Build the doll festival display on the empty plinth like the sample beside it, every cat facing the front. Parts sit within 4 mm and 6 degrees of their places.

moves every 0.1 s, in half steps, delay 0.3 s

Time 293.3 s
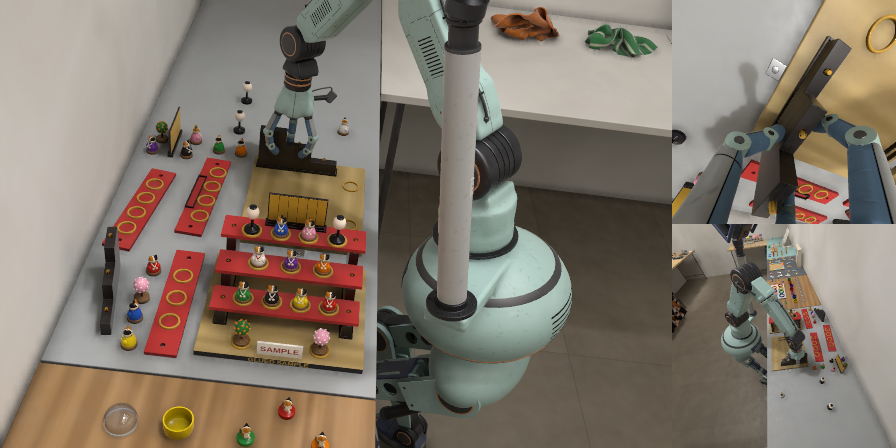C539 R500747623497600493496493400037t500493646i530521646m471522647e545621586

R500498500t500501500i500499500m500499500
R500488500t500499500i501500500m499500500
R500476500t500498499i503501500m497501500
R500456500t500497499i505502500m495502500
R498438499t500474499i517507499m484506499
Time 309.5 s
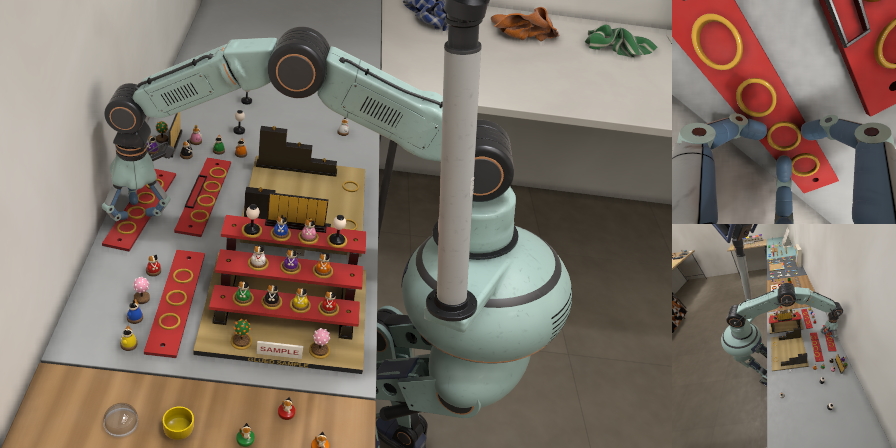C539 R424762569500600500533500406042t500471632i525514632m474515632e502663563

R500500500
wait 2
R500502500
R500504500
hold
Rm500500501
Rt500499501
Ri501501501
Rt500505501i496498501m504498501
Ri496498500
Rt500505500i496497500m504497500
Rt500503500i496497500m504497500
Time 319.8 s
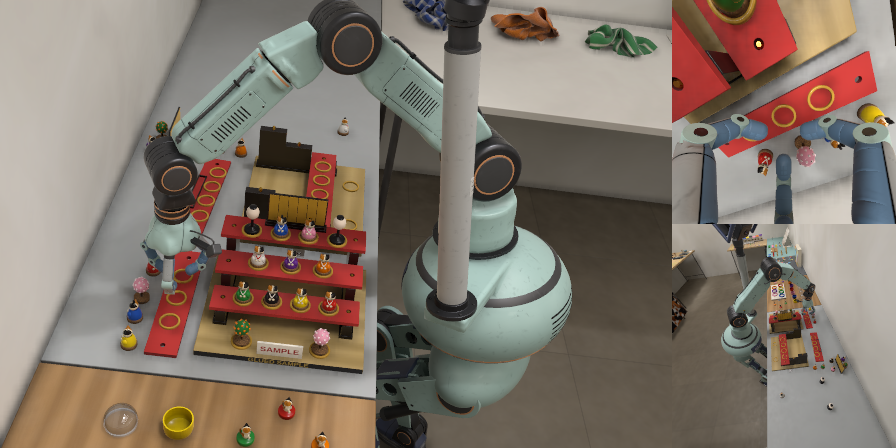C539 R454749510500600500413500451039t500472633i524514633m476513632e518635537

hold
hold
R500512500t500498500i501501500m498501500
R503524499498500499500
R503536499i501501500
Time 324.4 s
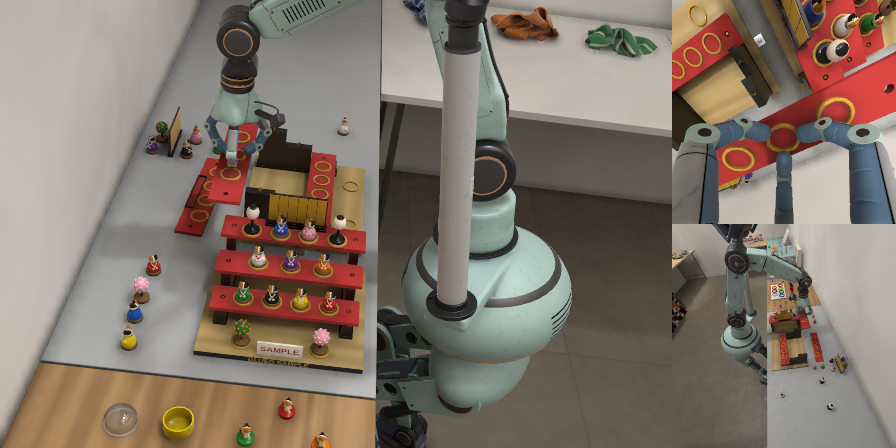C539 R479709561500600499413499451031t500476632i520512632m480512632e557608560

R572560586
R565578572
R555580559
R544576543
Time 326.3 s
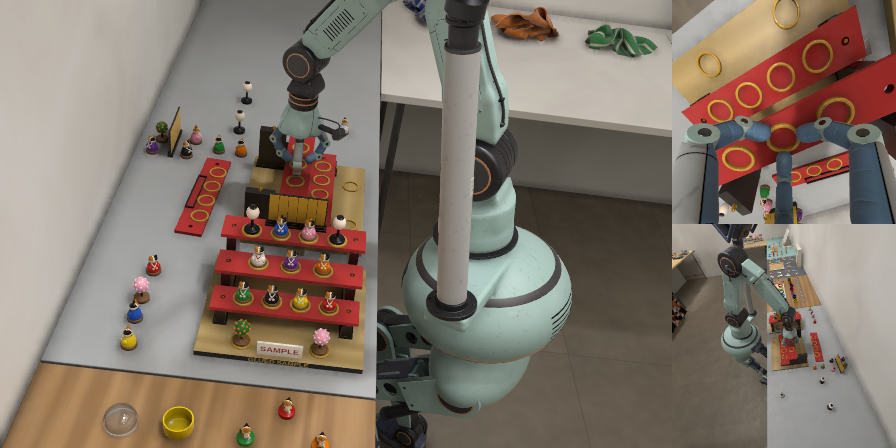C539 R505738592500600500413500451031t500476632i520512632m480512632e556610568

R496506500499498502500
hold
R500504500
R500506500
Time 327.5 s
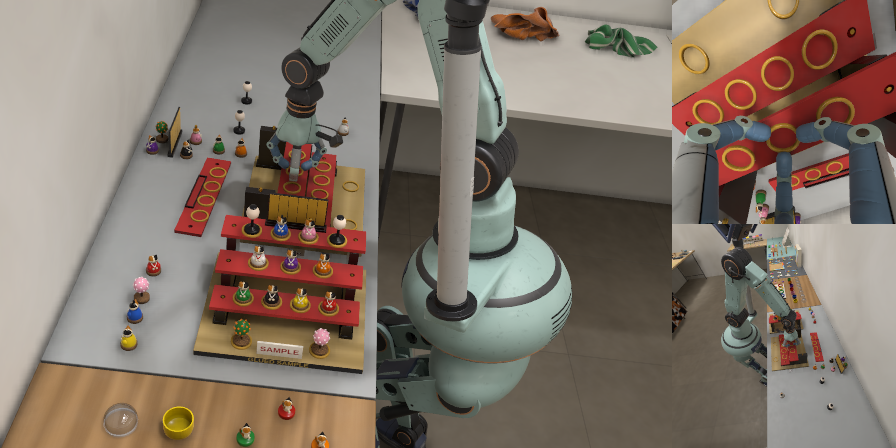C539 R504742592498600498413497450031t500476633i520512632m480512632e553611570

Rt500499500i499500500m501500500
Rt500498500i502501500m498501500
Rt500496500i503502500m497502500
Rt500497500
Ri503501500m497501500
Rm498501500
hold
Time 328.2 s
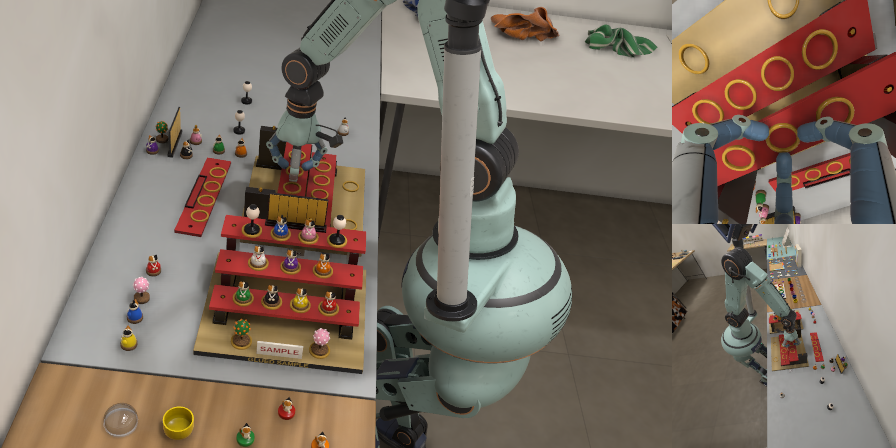C539 R504742592498600498413497450037t500472633i522513633m478513632e553611570

R500494500
R498484499t500501500
R483474499500496500500
R461470500500492500500
R435476500500486500500
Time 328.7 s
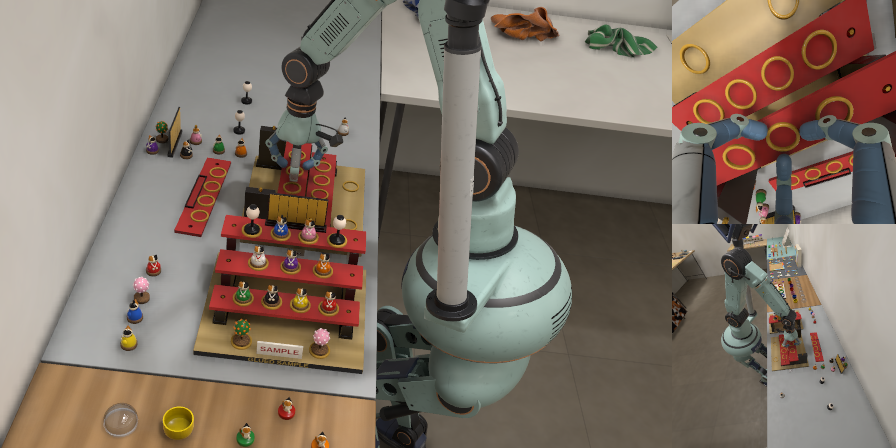C539 R504741592498600498413497450039t500472632i524514633m476514632e554611569

R409490500500478500500
R388506497503472499500
R374520498503470499500
R376524499502472501500
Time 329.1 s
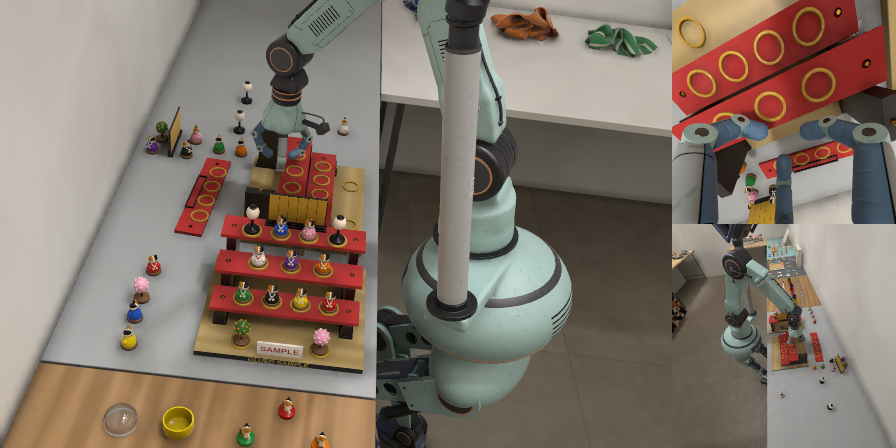C539 R490736592499600498419498441039t500473632i524514633m476514632e549613570

R387524499502474501500
R407528499502478501500
R433534499501484503500
R457536499501490503500
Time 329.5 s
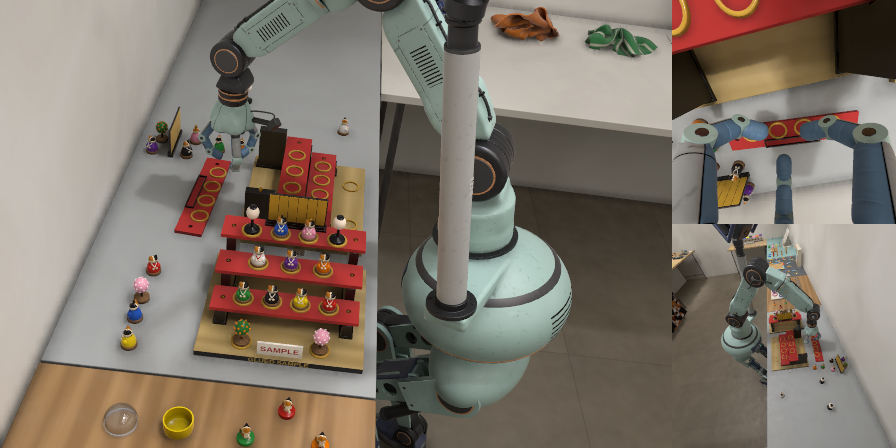C539 R467740592500600499432500427039t500473632i524514633m476514632e535622572

R478532499
R493524501499498502500
R499514502
R500508500
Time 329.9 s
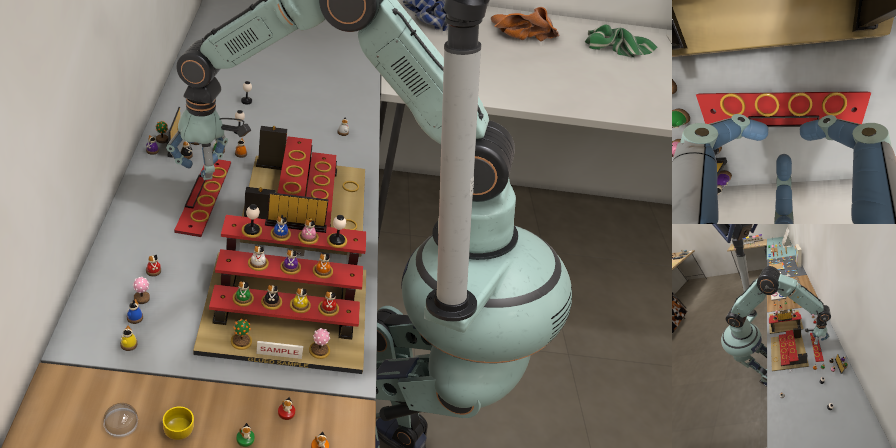C539 R454748591500600500440500420039t500473632i524514633m476514632e522634573

hold
hold
hold
R500510500t500496500i503502500m497502500
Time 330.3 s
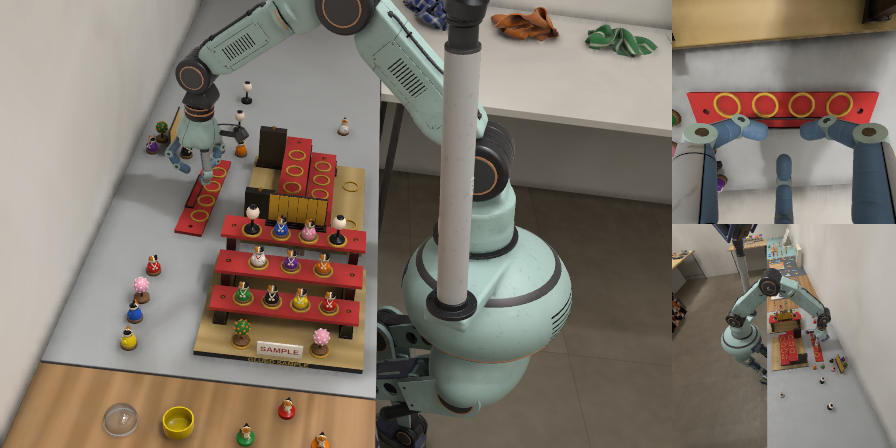C539 R454750592500600500440500420039t500473632i524514633m476514632e521636574

R500524500
R500538500
R500546500
R500540500
R500530500
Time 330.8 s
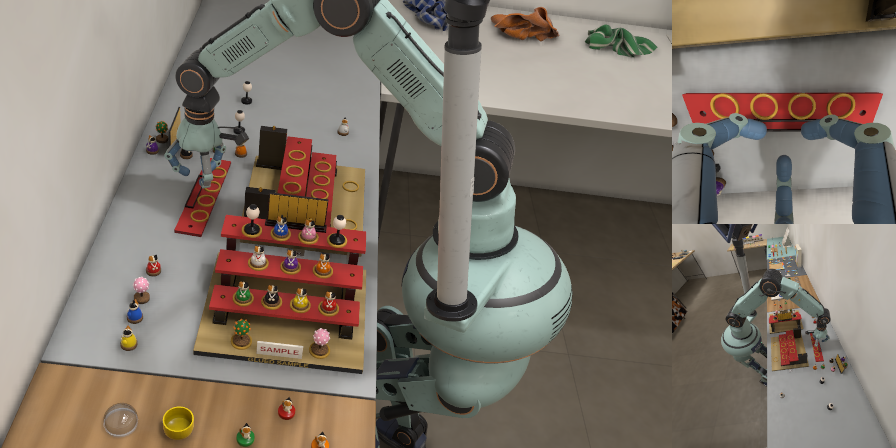C539 R453752592500600500440500420044t500470633i526515633m474515632e520637574

R500520500
R500512500
hold
R500502500
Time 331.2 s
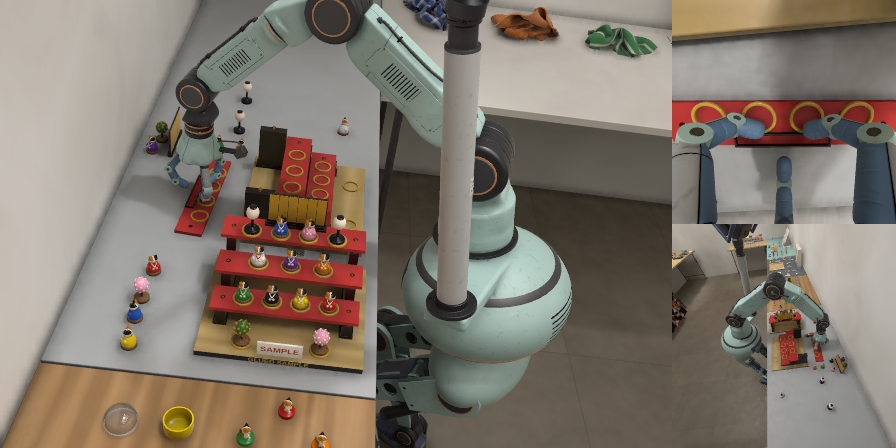C539 R453761592500600500440500420046t500469632i527516633m473516632e517642575

hold
hold
R500502500
R500504500
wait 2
Rt500504500i496498500m504498500
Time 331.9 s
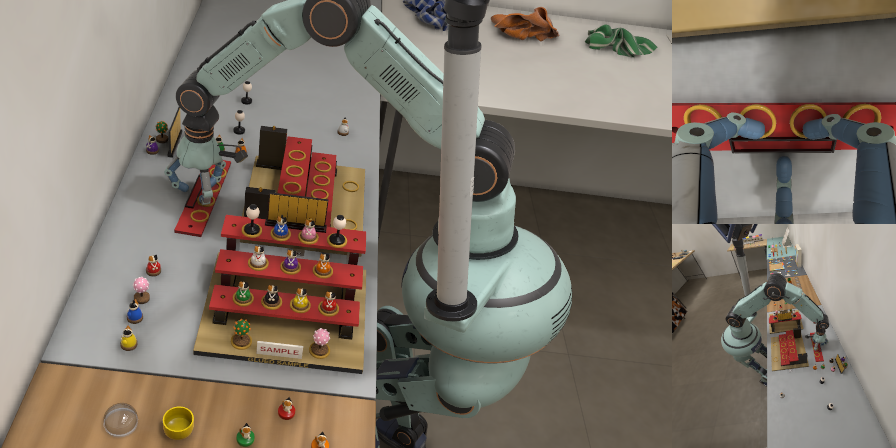C539 R453762592500600500440500420046t500469632i527516632m473516632e516642575

hold
Ri496498500m504497500
Rt500505500i496498500m504497500
Ri497498500m504497500
Rt500501501i501500501m504498501
Rt500499500i499499500m502499499
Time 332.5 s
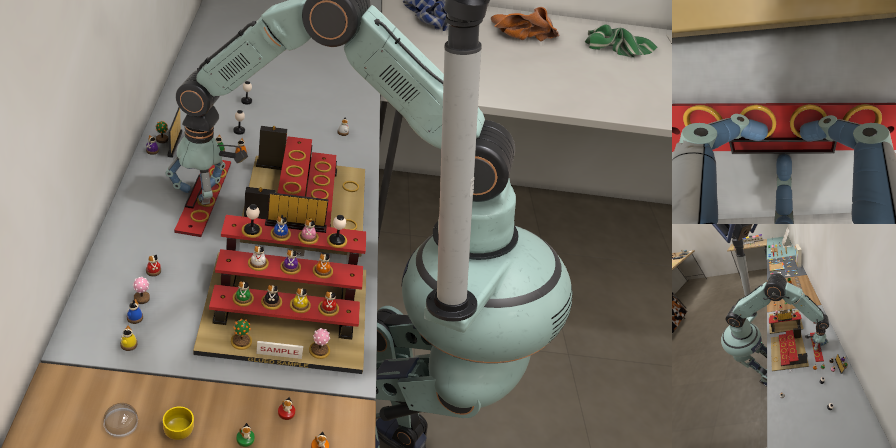C539 R453763592500600500440500420038t500473632i523514632m477513632e516642575

Rt500502498i495497497m506497496
Rt500505497i491496495m509495494
Rt500506497
hold
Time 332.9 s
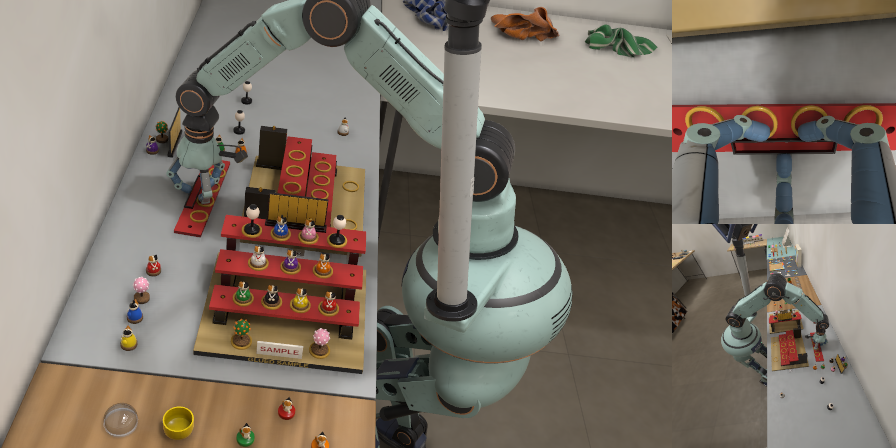C539 R453763592500600500440500420034t500474632i522512632m479512633e516642575

hold
R500496500
R502486501
R504470502
R506456501
R513438499
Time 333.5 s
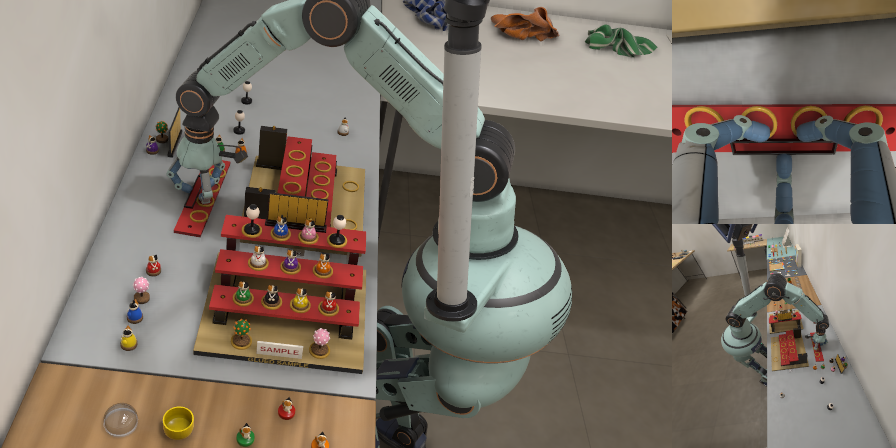C539 R453762592500600500440500420033t500475632i521511632m479512632e516642575

R522422501501498498500i491498496m508494496
R530410502
R536400503500498500500
R551404503500496500500
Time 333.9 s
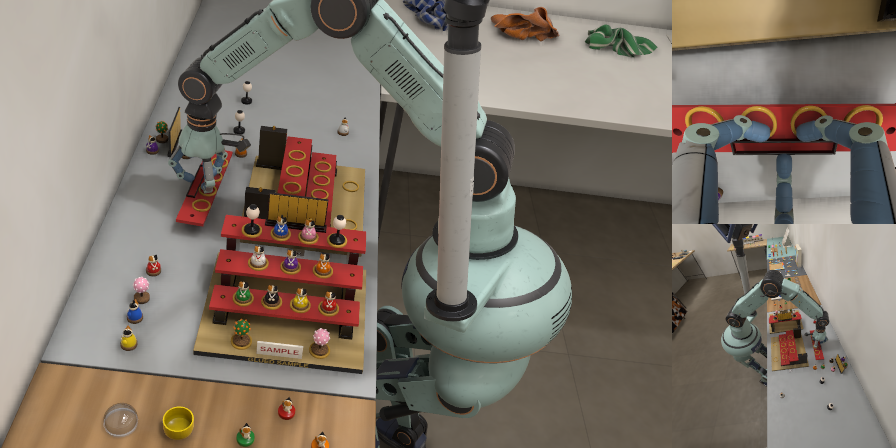C539 R456751592500600500440500420033t500475632i521511632m479512632e523633573

R571418502500496500500
R583442504498494499500
R586462502498494499500
R577486503
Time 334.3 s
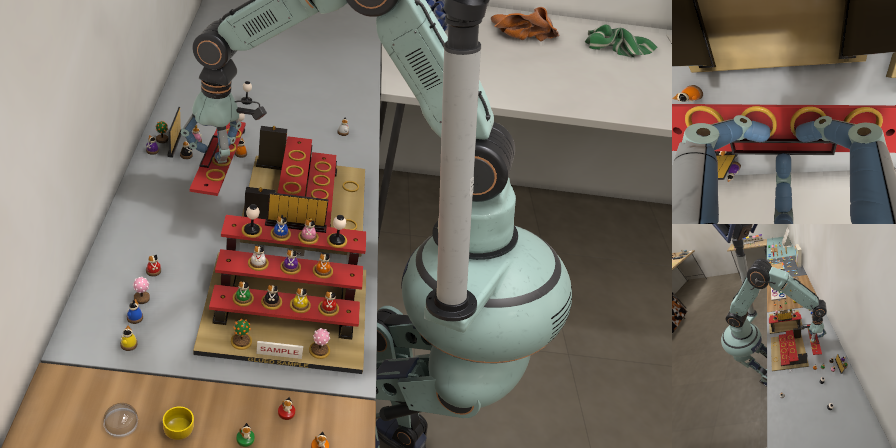C539 R465731592499600501442500418032t500475632i521511632m479512632e538619570

R560506502501496498500
R539520501
R517522501i492500496m509494494
R506520501
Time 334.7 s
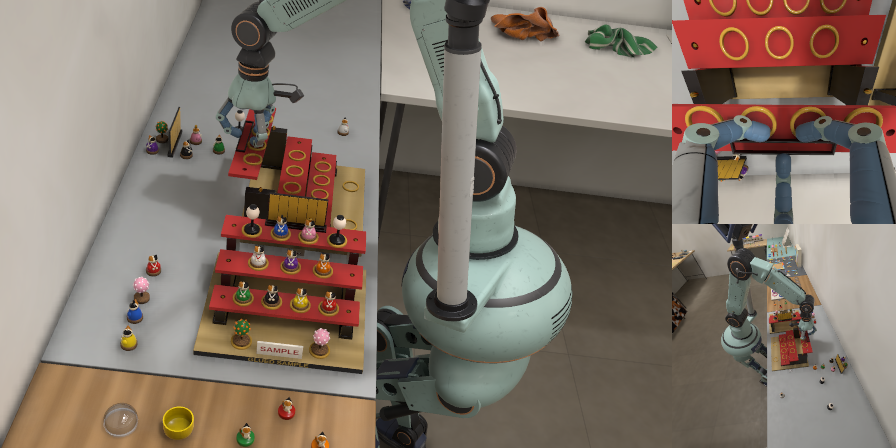C539 R483724593499600500445499416032t500475632i521511632m479512632e551612568

R500512500
R500504500
hold
hold
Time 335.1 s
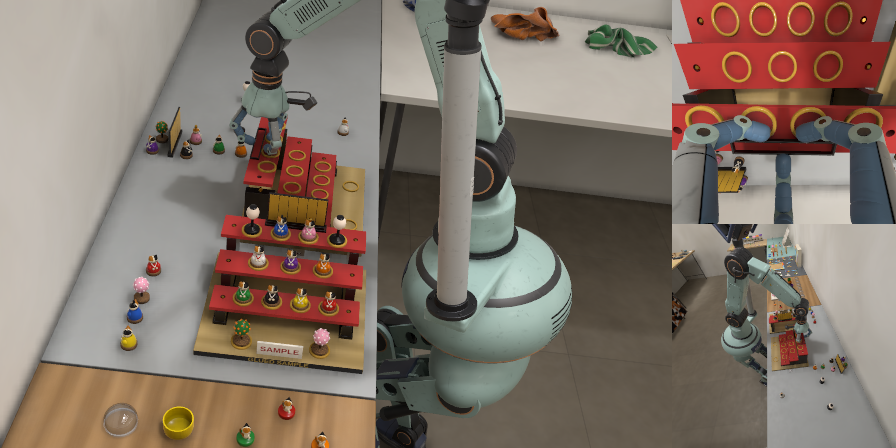C539 R486729593500600500446500416032t500475632i520511632m478512632e550612568

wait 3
R500504500500498500500
R502508501
R503510499500498500500
R503510499
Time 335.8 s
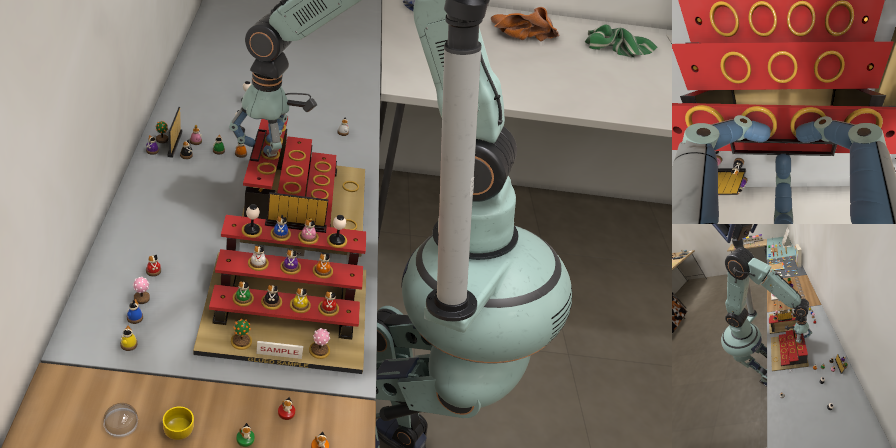C539 R486729593500600500446500416033t500475632i520511632m478512632e550612568

R502506501502498501500
R499504502
R500504500
R500506500
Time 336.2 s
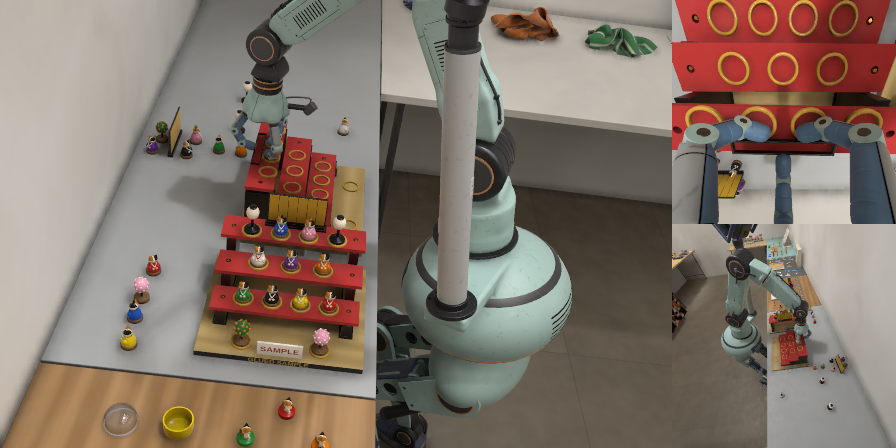C539 R487731593499600501448500415033t500475632i520511632m478512632e549613569

R500508500
R500508500i492501497
R500508500
R500508500
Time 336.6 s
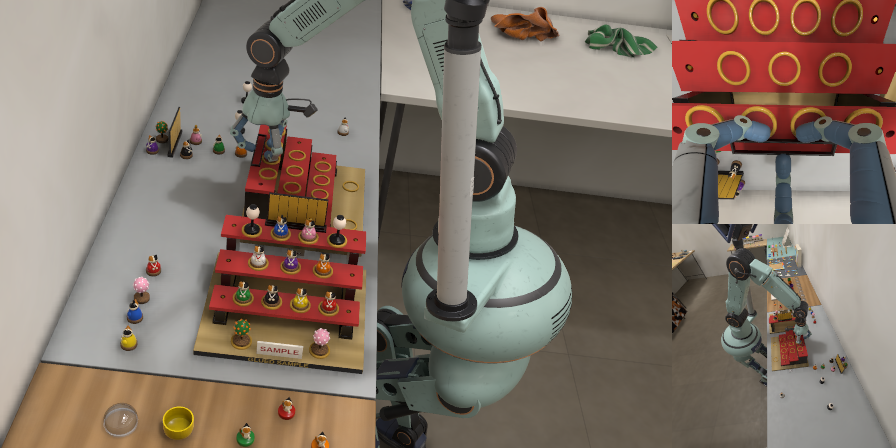C539 R487733593499600501448500415033t500475632i520511632m478512632e549613569

hold
hold
hold
Rt500502499i496500499m505497498
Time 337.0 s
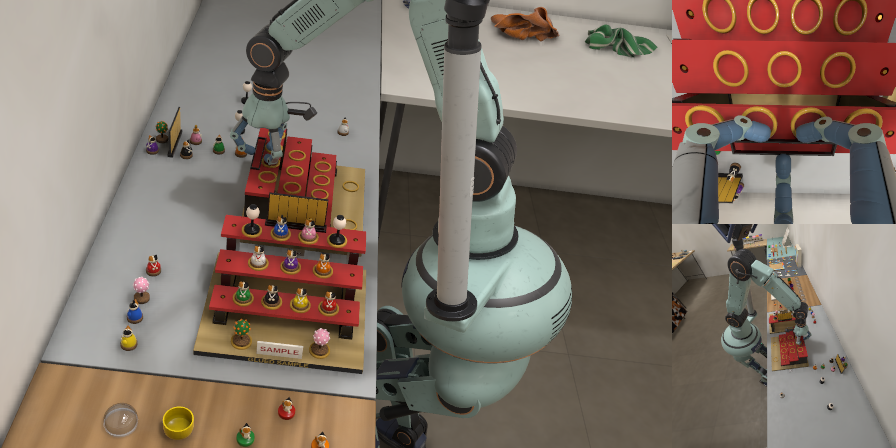C539 R487734593499600501448500415033t500475632i520512632m478512632e548614569

Rt500499500i500499500m501500500
Rt500498500i502501500m498501500
R500502500t500498500
Rt500498500
Rt500499500i501501500
R500496500
R500488500
R500476500498500499500i501501500
R500464500i501501501m500501500
R500462500t500500501i501501501
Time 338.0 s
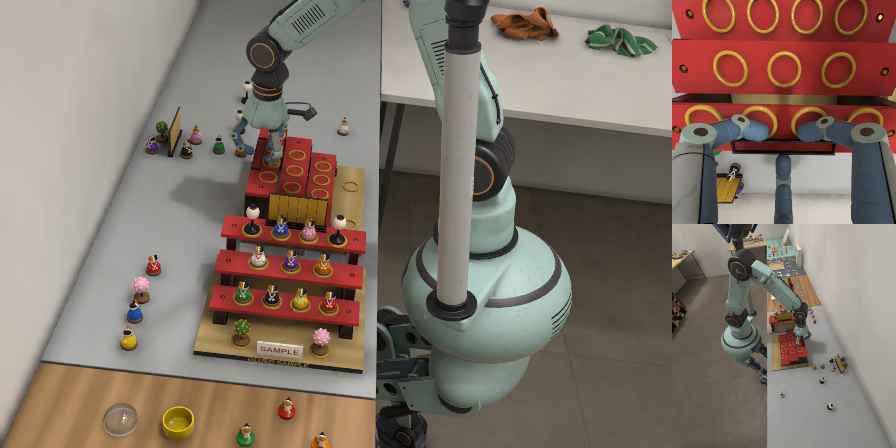C539 R487734593499600501448500415037t500473632i522512631m476513632e549613569

R500470500
R500482500
R500490500i501500500
hold
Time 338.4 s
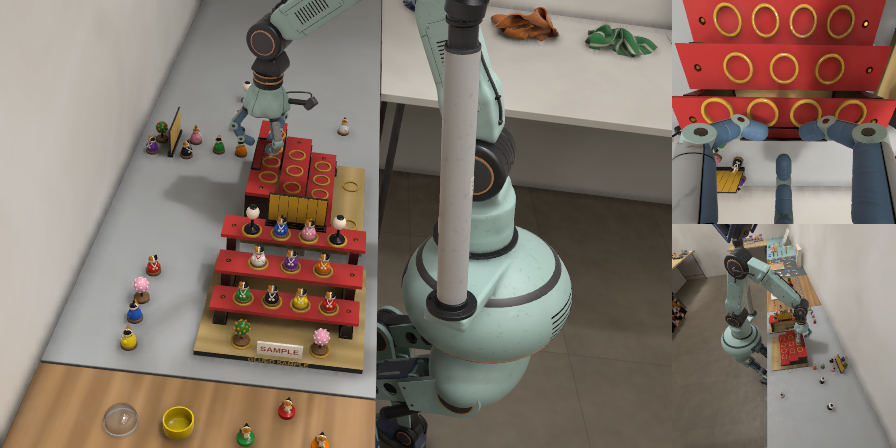C539 R487727593499600500448500415038t500473632i523513632m476513632e551612568

R500498500
R500498500
hold
hold
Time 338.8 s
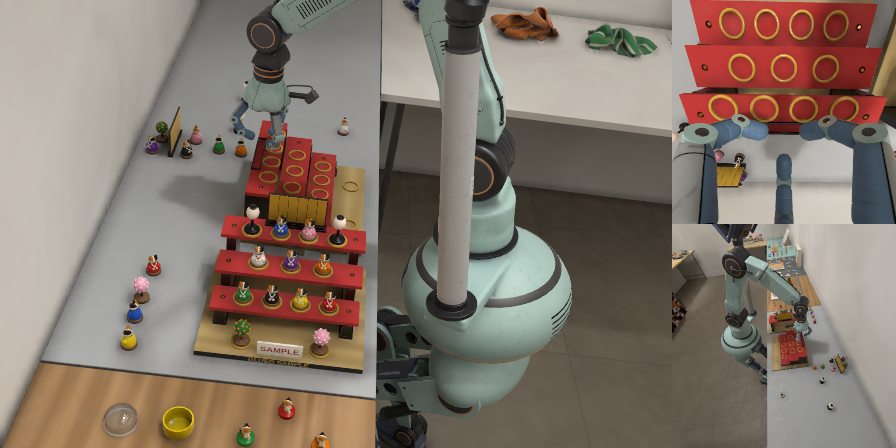C539 R487724593500600500448500415039t500473633i524513632m476514632e553611567

hold
Rt500498502i502501502m498501502
Rt500486510i512507510m488507510
Rt500472515i529517516m471517516
Rt500460512i538522512m462522512
Rt500463504i533520504m466519504
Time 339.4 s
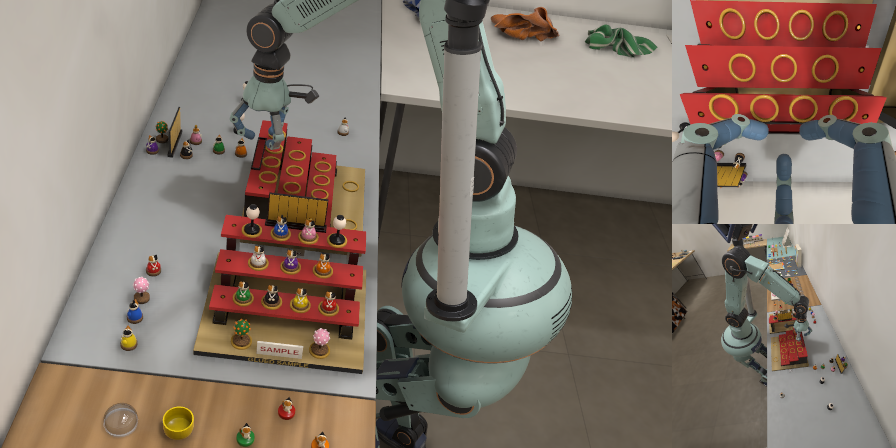C539 R487724593500600500448500415042t500471634i525514634m475514634e553611567

Rt500475499i520512498m479512498
Rt500487497
Rt500494498
hold
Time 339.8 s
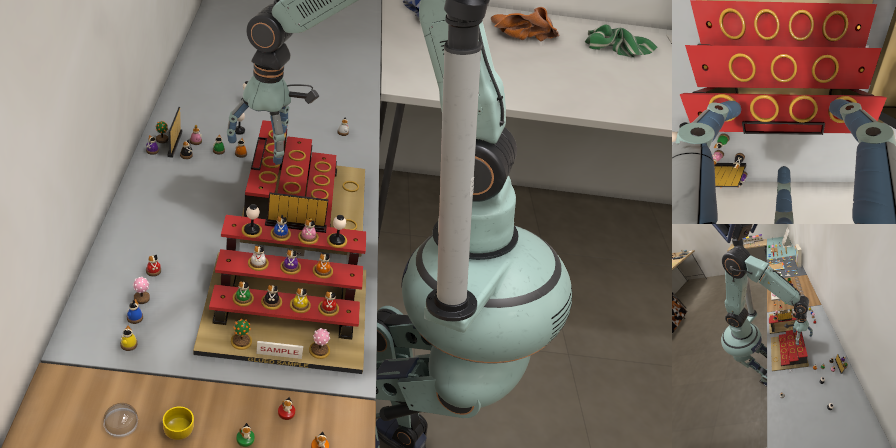C539 R487724593500600500448500415133t500427649i565538648m435538648e553611567

Rt500499500
hold
R497494501500498500500t500513500i490494500m510494500
R494484504500496500500
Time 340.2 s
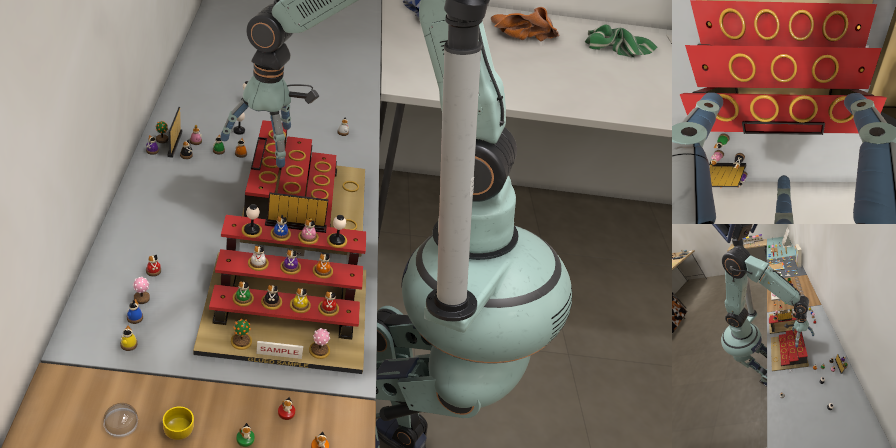C539 R487724593500600500448500415142t500418646i570541647m429541647e553611567

R482480512502490501500t500511500i491494500m510495500
R463480525506482501500t500507500i491495500m509495500
R441486540510470502500t500505500i490495500m510495500
R421496551514458504500t500505500i491495500m509495500
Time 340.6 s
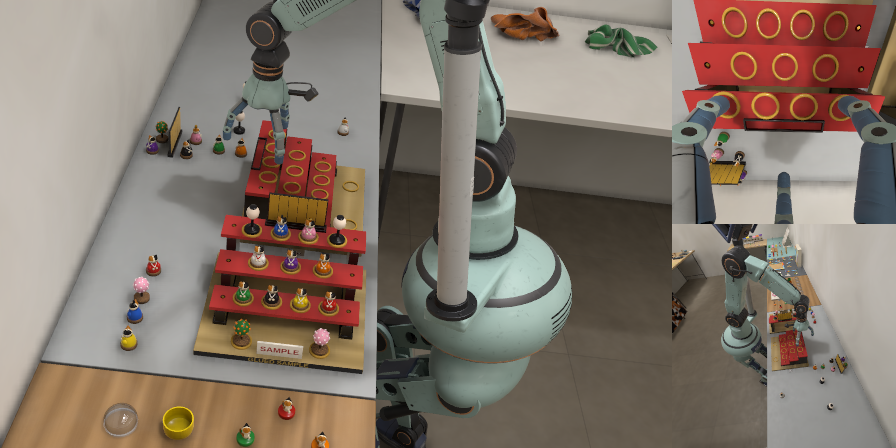C539 R486722593500600500450500414125t500430647i561535647m438535647e553611567

R408506561518452503500t500506500i491495500m509495500
R399512567520446500500t500507500i491494500m509494500
R395526570520444498500t500508500i490494500m509494500
R400548565520448500500t500508500i490494500m510494500
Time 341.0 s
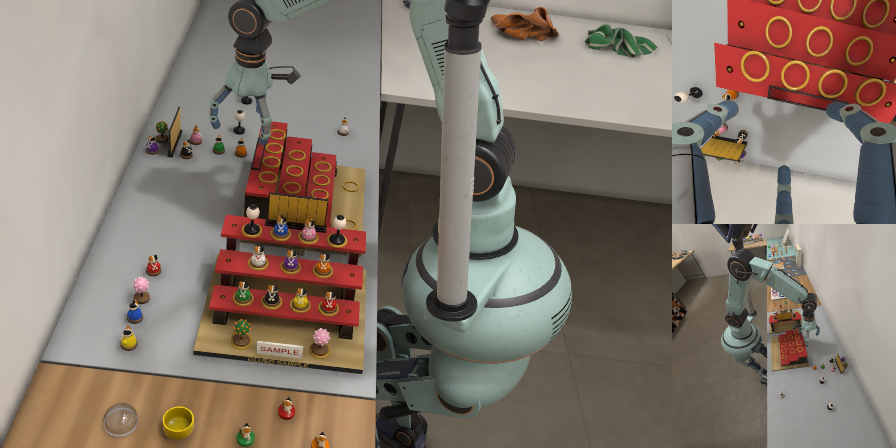C539 R474719601498600507469506405107t500436647i552530647m448530647e546614570

R409564559520454500500t500508500i490494500m510494500
R420568553518460499500t500508500i489494500m511494500
R441564540514468497500t500509500i489494500m511494500
R465562524511480500500t500511500i489494500m511494500
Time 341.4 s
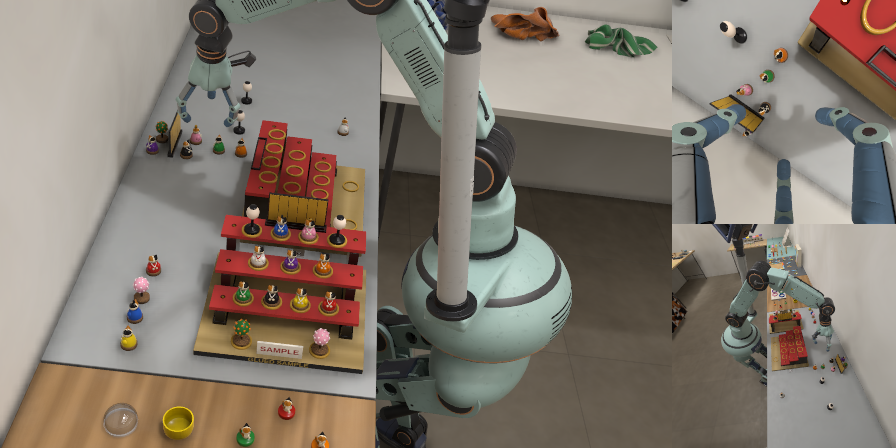C539 R453725616494598519508519402083t500445647i540523647m459524647e530628576

R483554510506490502500t500512500i495497500m510494500
R494540504t500512500i495497500m505497500
R499526502502500501500t500513500i496498500m504498500
R500516500t500502499i495497498m504498498
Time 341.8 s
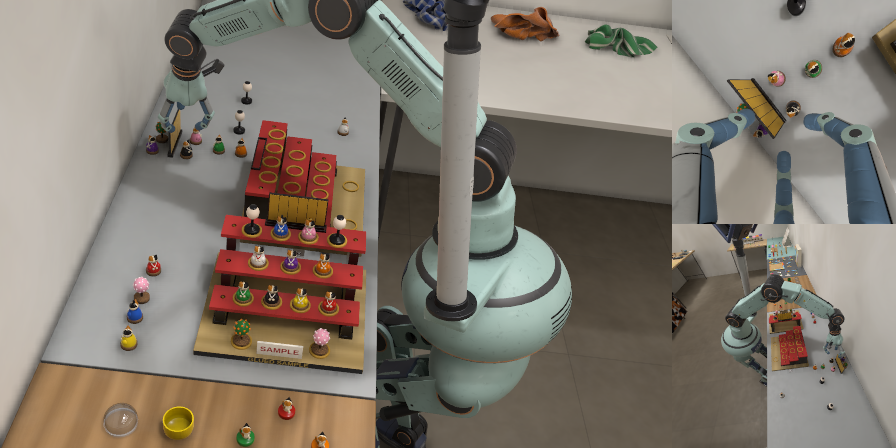C539 R439741626491596527531529410053t500459647i526515647m473516647e518643580

Rt500505498i491495497m508495497
R500502500t500503499i498499499m502499499
R500502500t500508498i495497498m505497498
Rt500509498i492495497m508495497
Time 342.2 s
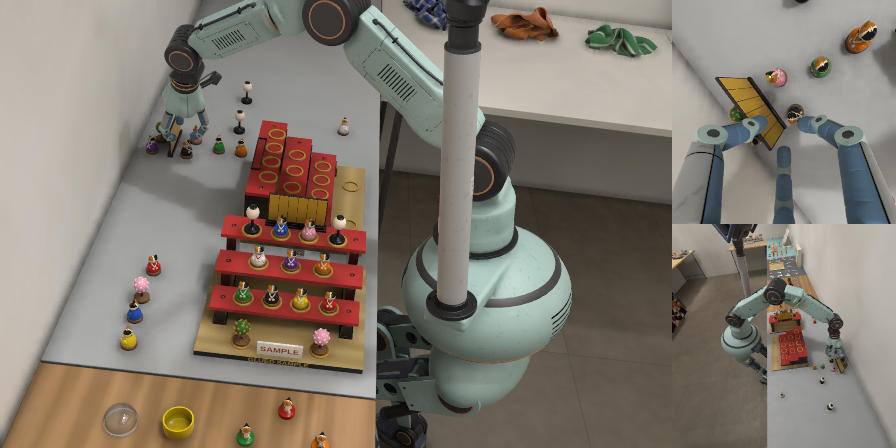C539 R439746626490595528532530410037t500469646i521512646m479512646e517645581

Rt500501501i504502501m496502501
hold
Rm492505503
hold
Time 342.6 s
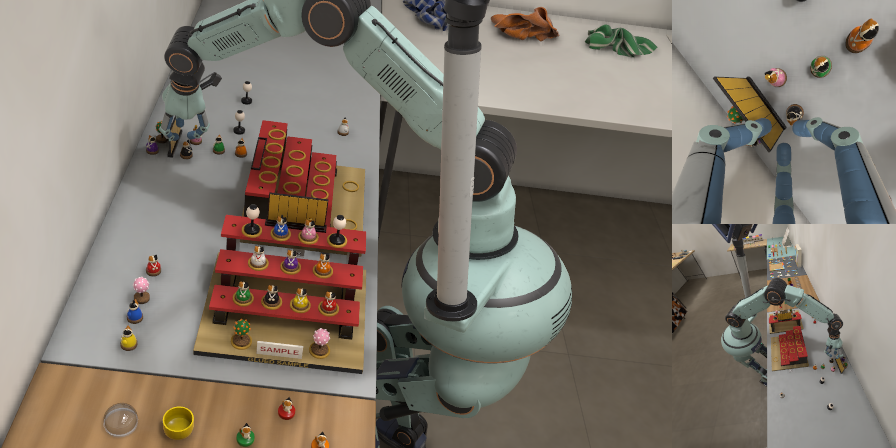C539 R439746626490595528532530410020t500478644i514508644m486508644e516645581

Ri501501501
R500500500496500498500
R501500503492502499500
R503502503488506497500
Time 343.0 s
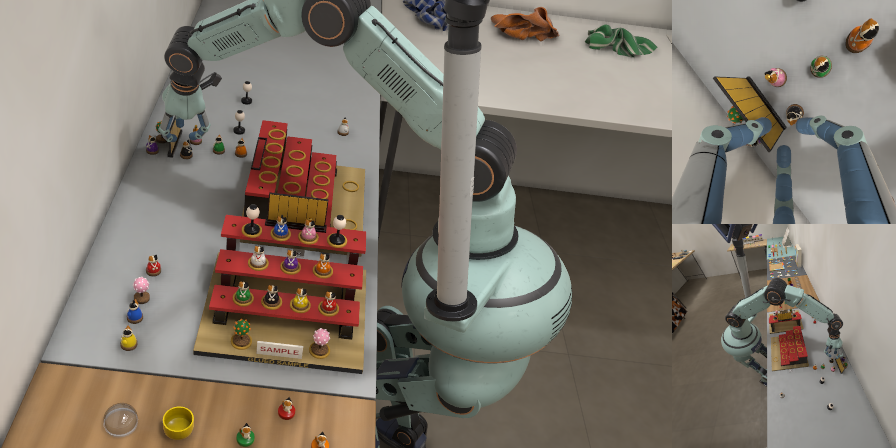C539 R439746626490595528532530410034t500475646i522512646m478513647e516645581

R504504506483508495500
R505506509473510493500
R506510511464514489500
R505518509467512490500
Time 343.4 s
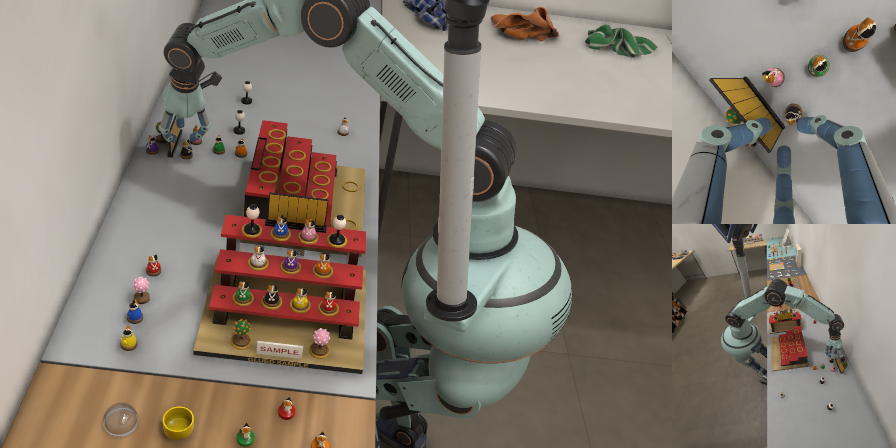C539 R439746626492597522530523407035t500475646i522513647m478513647e516648583

R503532503
R502534501
R500528500500500500500
R500520500
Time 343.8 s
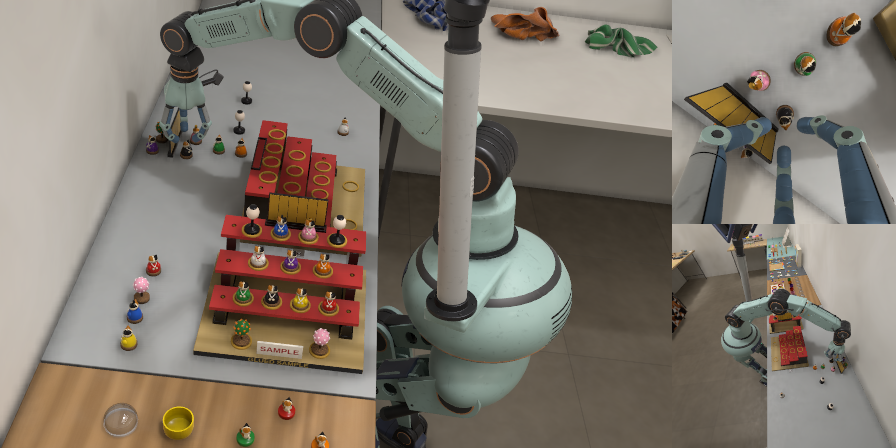C539 R441750628500600500523500403035t500475646i522513647m478513647e513658590

R500512500
R500508500
hold
hold
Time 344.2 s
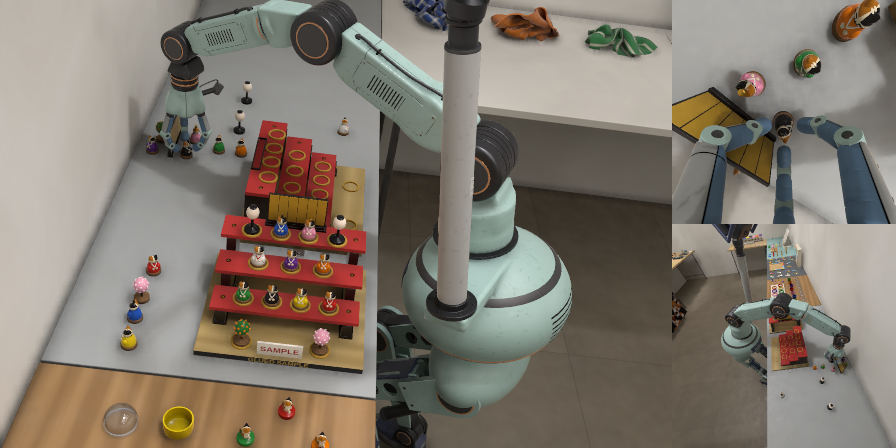C539 R441755628500600500523500403035t500475646i522513647m478513647e512660590

hold
Rt500511500i490494500m510494500
hold
Rt500506500i495497499m506497499
Rt500504498i494496497m507496497
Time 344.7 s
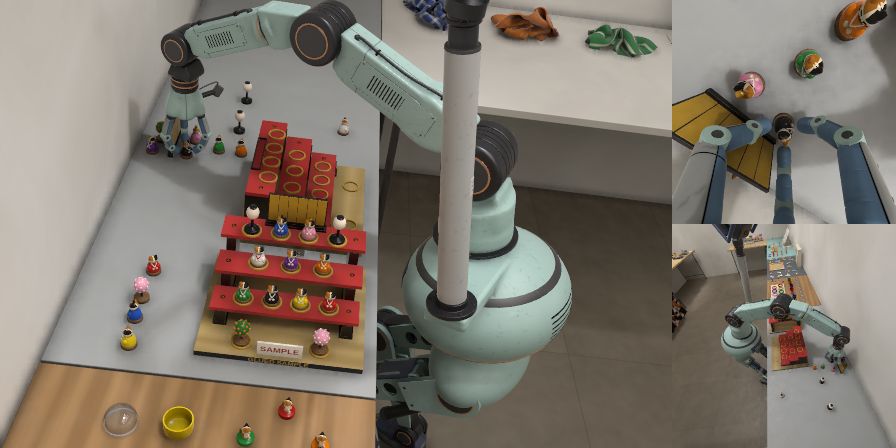C539 R441756628500600500523500403034t500475646i522513647m478513647e512661590

Rt500507496i489493494m510494494
Rt500510495i486492493m513492493
R500494500t500508497i490494495m509495495
R500482500
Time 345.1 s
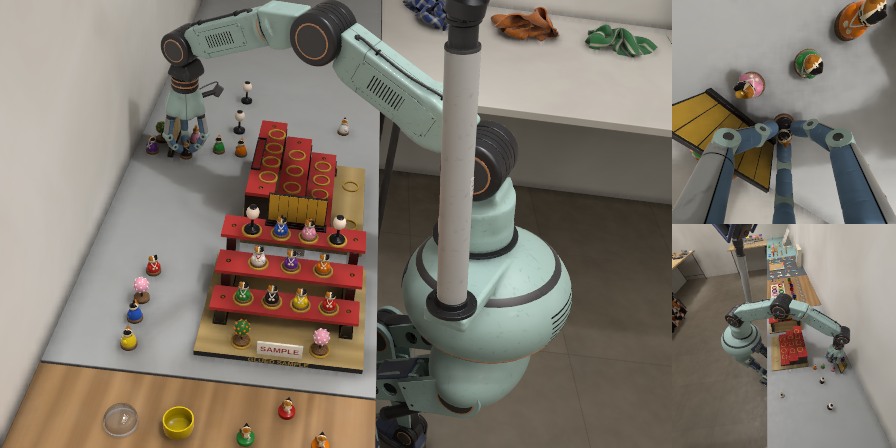C539 R441756628500600500523500403015t500484646i514508646m487508646e512661590

R500464500
R500444500
R509426495498498499500
R526414485498496499500
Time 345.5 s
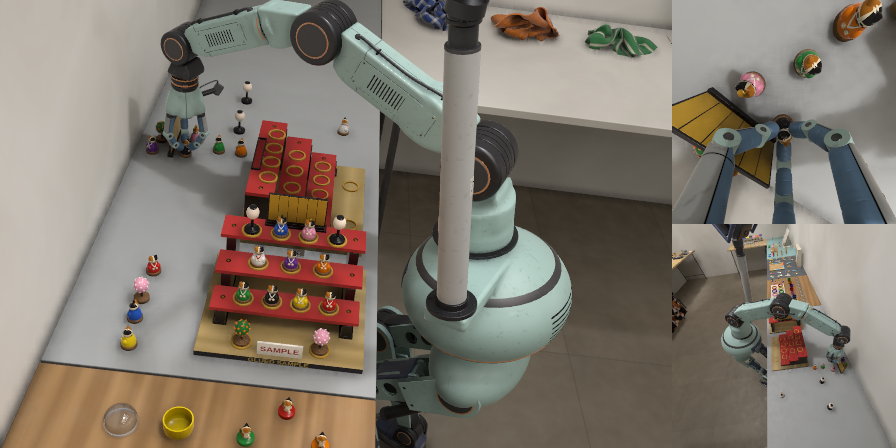C539 R441753628500600500523500403013t500485646i513507646m488507645e513659590

R554414471501490498500
R585426454501482498500t500508496i490494495
R603438444499480497500t500510495i489493494m510494494
R609444440498478495500t500511494i487492492m512493493
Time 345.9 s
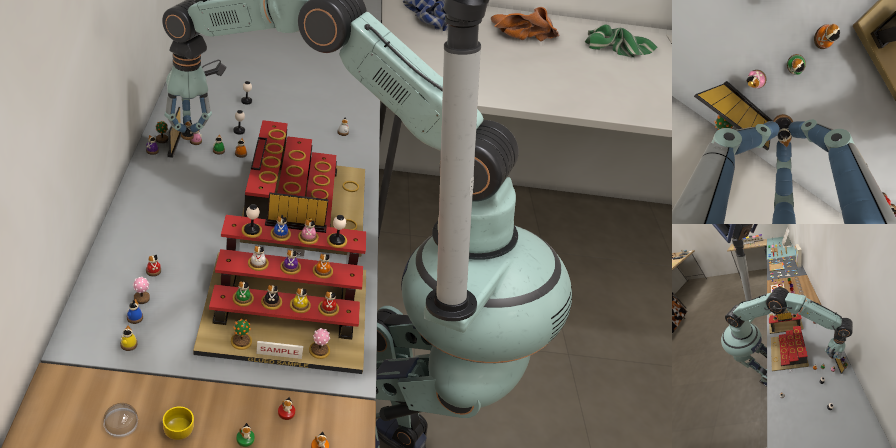C539 R445737625500600500525500403013t500485646i513507646m488507645e520644586

R611448439498476495500t500511494i486491492m512492493
R613456440499478497500
R617470437499478497500
R622488435498476495500
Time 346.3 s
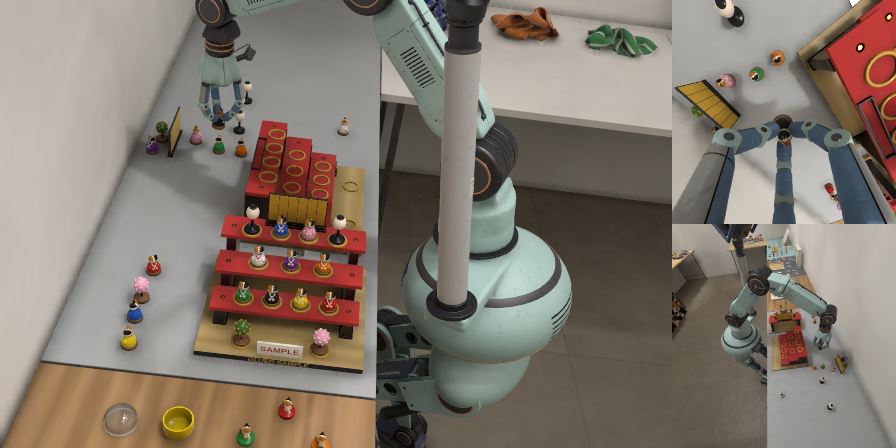C539 R467723613501600500540499408012t500486646i513508646m488507645e539621577

R622508435498476495500
R619524436498476495500
R608538442498478495500
R594550449498480495500
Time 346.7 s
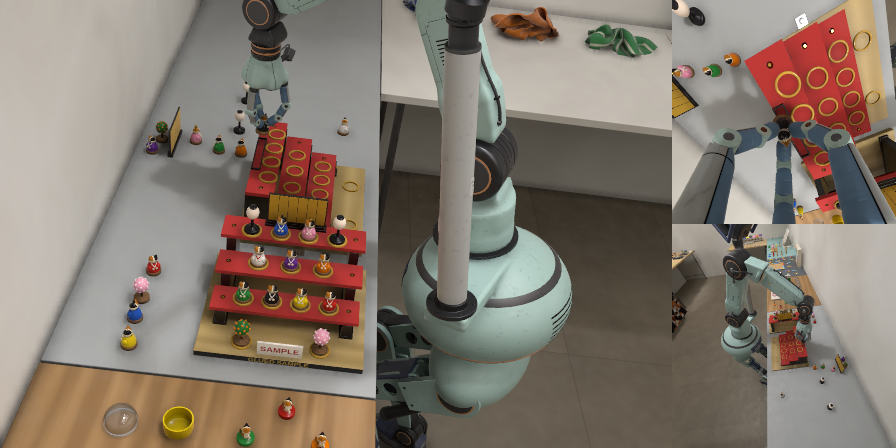C539 R492718600503600500555499416012t500486646i512507646m488507645e559608566

R569556462499486497500
R543560477499492497500
R520554489498496499500
R508540497498498499500t500509496i490492494m510493495
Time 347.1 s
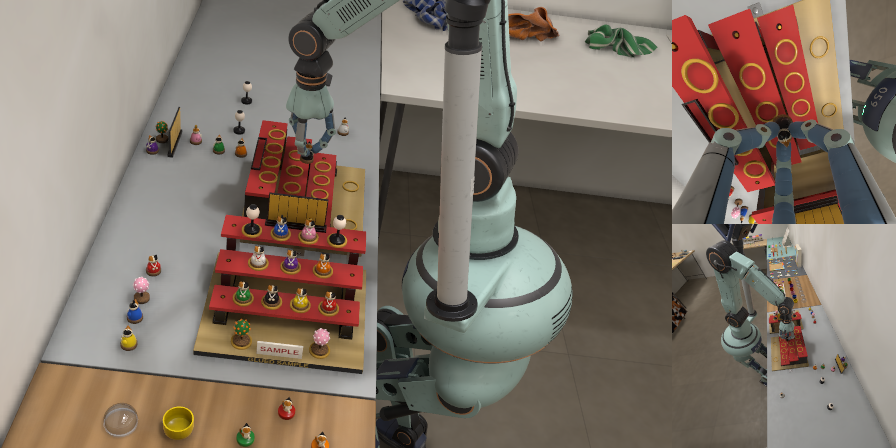C539 R514727588505600500567497426012t500486646i512507646m488507645e568605562

R503524499t500507497i492493496m508495496
R500512500
R500506500t500508496i492494495
R500502500i491494495m507495496
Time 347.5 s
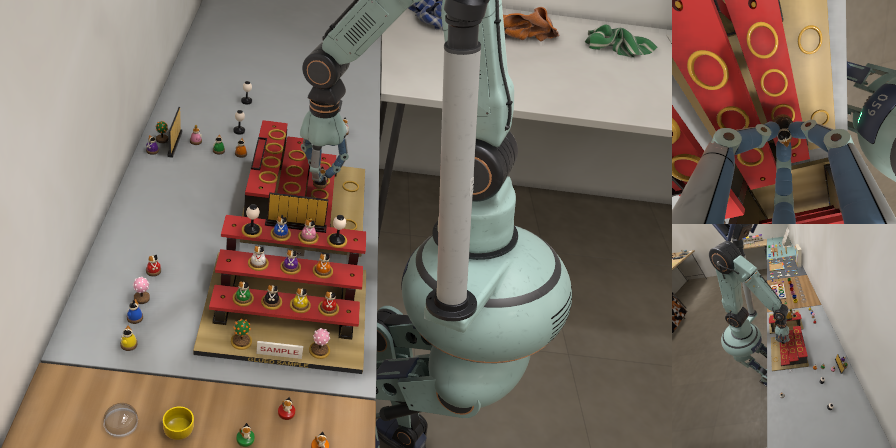C539 R518738585506600499569495428012t500485646i513507646m488506645e563607564

hold
hold
hold
hold
